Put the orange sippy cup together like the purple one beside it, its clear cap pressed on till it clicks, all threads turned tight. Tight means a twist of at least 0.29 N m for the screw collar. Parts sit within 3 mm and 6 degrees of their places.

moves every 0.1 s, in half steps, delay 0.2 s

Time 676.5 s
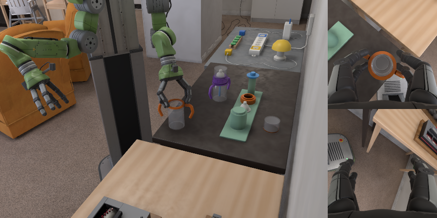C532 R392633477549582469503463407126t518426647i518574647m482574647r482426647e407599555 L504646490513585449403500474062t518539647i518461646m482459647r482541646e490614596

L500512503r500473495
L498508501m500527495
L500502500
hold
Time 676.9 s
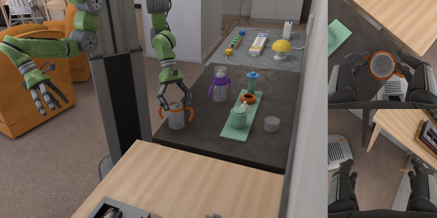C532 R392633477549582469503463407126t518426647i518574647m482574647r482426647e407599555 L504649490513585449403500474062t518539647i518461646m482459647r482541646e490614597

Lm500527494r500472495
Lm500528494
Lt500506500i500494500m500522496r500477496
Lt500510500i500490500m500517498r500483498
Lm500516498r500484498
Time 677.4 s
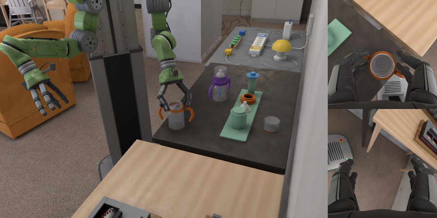C532 R392633477549582469503463407126t518426647i518574647m482574647r482426647e407599555 L504649490513585449403500474062t518539647i518461646m482459647r482541647e490614597

Lm500514498r500486499
Lm500513499r500487499
Lm500511499r500488499
Lm500510499r500490499
Lm500508499r500491499
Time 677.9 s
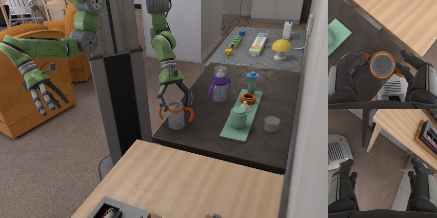C532 R392633477549582469503463407126t518426647i518574647m482574647r482426647e407599555 L504649490513585449403500474081t518549647i518452646m482459647r482541647e490614597

Lm500507499r500493499
Lm500506500r500494500
Lm500504500r500496500
Lm500503500r500497500
Lm500502500r500498500
Lm500501500r500499500
Lm500499500r500501500
Lm500498500r500502500
Lm500497500r500503500
Lm500496500r500504500
Lm500496500r500505500
Lm500497500
Lm500498500
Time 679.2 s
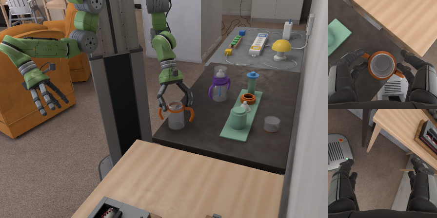C532 R392633477549582469503463407126t518426647i518574647m482574647r482426647e407599555 L504649490513585449403500474081t518549647i518452646m482454647r482546647e490614597

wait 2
L500476500t500494500i500505500m500505500r500496500
L506452500t500489500i500511500m500510500r500490500
L527438498501494502500t500489500i500512500m500511500r500489500
L551434498504486502500t500490500i500512500m500512500r500488500
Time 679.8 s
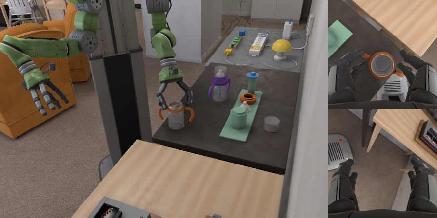C532 R392633477549582469503463407126t518426647i518574647m482574647r482426647e407599555 L504646490513585448403500475076t518546647i518454646m482454647r482547647e490614597

L571442513505480503500t500489500i500512500m500512500r500488500
L587456531505476503500t500489500i500512500m500512500r500488500
L593470544507472502500i500507500m500508500
L591476551507468502500t500493498i500511497m500511497r500489497
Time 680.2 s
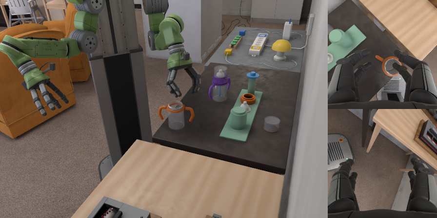C532 R392633477549582469503463407126t518426647i518574647m482574647r482426647e407599555 L517633492517586452407498464047t518531647i518469647m482468647r482532647e488614589

L588480554506466500500t500498500i500502500m500502500r500497500
L584484555506464500500t500497499i500504499m500505499r500495499
L580488553506462500500t500488497i500515496m500517495r500483495
L575490551504460499500t500499500i500501500m500502500r500498500
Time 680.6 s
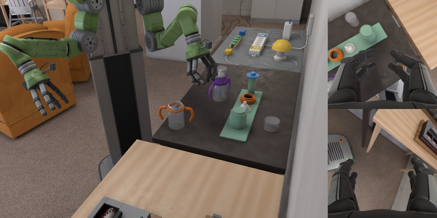C532 R392633477549582469503463407126t518426647i518574647m482574647r482426647e407599555 L536628503525588460418498443031t518524646i518477646m482477646r482523646e486613584

L574492550505460496500t500493498i500511497m500511497r500489497
L571494550505460496500t500506502i500492503m500491503r500509503
L573494551502462496500t500504502
L574496553500462494500
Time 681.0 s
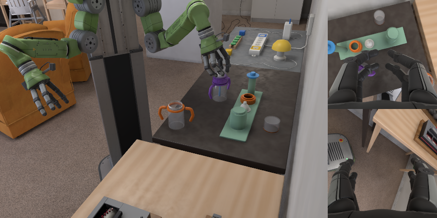C532 R392633477549582469503463407126t518426647i518574647m482574647r482426647e407599555 L553626514535589472437500422016t518517644i518486644m482487644r482514644e487612579

L576498556499462493500
L580500560499462493500
L583502563498466491500
L584506565498470491500
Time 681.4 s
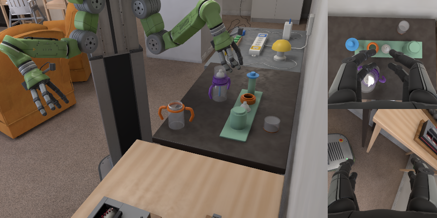C532 R392633477549582469503463407126t518426647i518574647m482574647r482426647e407599555 L570625526544588482461501408029t518523647i518478647m482478646r482522646e490613576

L584512565498472491500
L582518562498476491500
L564528550498480494500
L544534536499486496500
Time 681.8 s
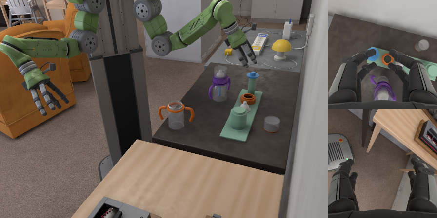C532 R392633477549582469503463407126t518426647i518574647m482574647r482426647e407599555 L588627540552585491482500402029t518523647i518478647m482478647r482522647e495614572

L523524517499492496500
L505510506
hold
L497500500
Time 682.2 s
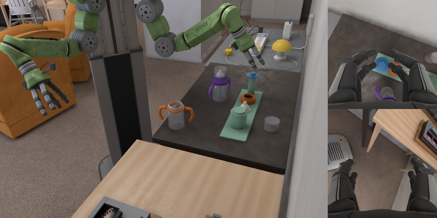C532 R393633477548582469503463407126t518426647i518574647m482574647r482426647e407599555 L597633546554584495491499400029t518523647i518477647m482478647r482522647e498615572

hold
hold
hold
L500514500
L498530501
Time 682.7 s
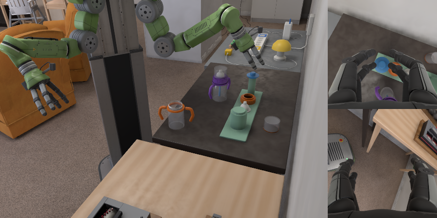C532 R392633477548582469503463407126t518426647i518574647m482574647r482426647e407599555 L597633546555583495491500400029t518523647i518477647m482478647r482522647e497615572

L497536500
L497534500
L498526501
L498516501
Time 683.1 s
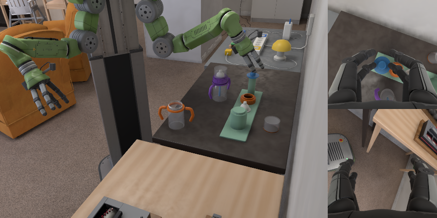C532 R392633477548582469503463407126t518426647i518574647m482574647r482426647e407599555 L597638546555583495491499400029t518523647i518477647m482478647r482522647e495616573

L498508501
hold
L498502501
hold
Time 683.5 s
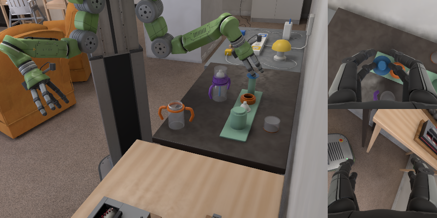C532 R392633477548582469503463407126t518426647i518574647m482574647r482426647e407599555 L597642546555583495491500400029t518523647i518477647m482478646r482522647e494616573

Lt500497500i500503500m500502500r500497500
Lt500495500i500505500m500504500r500495500
hold
Lt500497499i500504499m500504499r500496499
Lt500491497i500513496m500513496r500487496
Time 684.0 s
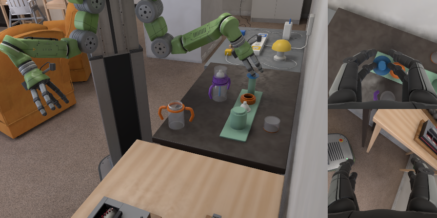C532 R392633477549582469503463407126t518426647i518574647m482574647r482426647e407599555 L597642546555583495491500400023t518519647i518481647m482480646r482520647e494616573

Lt500486494i500520491m500521492r500479491
Li500517493m500519492r500481492
Lt500507503i500491504m500500501r500500501
Lm500500501
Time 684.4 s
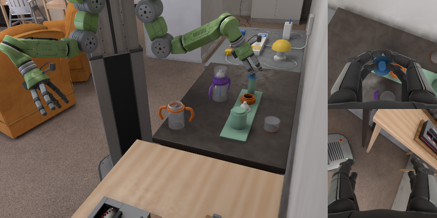C532 R392633477548582469503463407126t518426647i518574647m482574647r482426647e407599555 L597642546555583495491500400000t518508643i518495641m482483646r482517646e494616573

hold
hold
L500476500i500498500m500502500
L500448500r500498500
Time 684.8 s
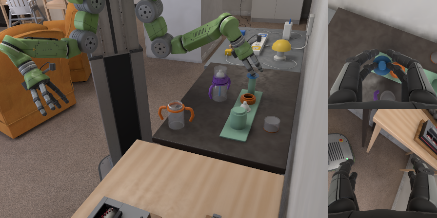C532 R392633477549582469503463407126t518426647i518574647m482574647r482426647e407599555 L596642546555583495491499400016t518517647i518484647m482481647r482519647e494616573

L501422502m500503500
L498410501m500503500
Re500498500 L500406497r500497499e548488482
L503414485501502502500m500504499e554482480
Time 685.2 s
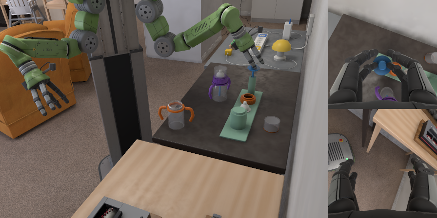C532 R393633477548582469503463407126t518426647i518574647m482574647r482426647e407599555 L597630546555583495491499400018t518517647i518483646m482481647r482519647e497615572

L510436450501508504500r500496499e559480471
L512460416501514504500
L501472399501518504500
L484470398501522504500m500504498
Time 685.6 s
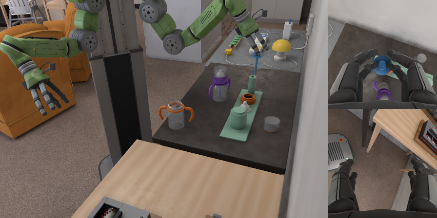C532 R392633477549582469503463407126t518426647i518574647m482574647r482426647e408598555 L598614539554584493487500401018t518517647i518483646m482482648r482519647e508611567

L461472405502524506500r500496498
L442474413502526506500m500505498r500495498
L426476426501530504500
L415480438498532504500
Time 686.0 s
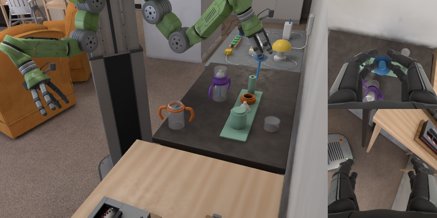C532 R393633476548582469503463407126t518426647i518574647m482574647r482426647e408599556 L593609516549586486471501404018t518517647i518483646m482482647r482518647e515606559

L409484446498536504500
L406488454500538503500r500495498
L402492463500538503500
L399494468498538504500m500506498r500494498
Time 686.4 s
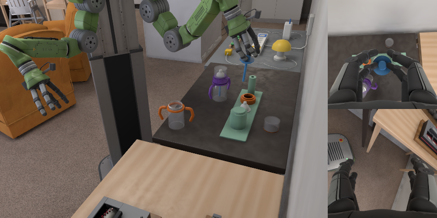C532 R392633477548582469503463407126t518426647i518574647m482574647r482426647e408599556 L574605502542588475448501414018t518517647i518483646m482482647r482518647e510604556

L396498473497538503500
L392500479496538501500r500494499
L392502482494536500500
L392504484494532500500
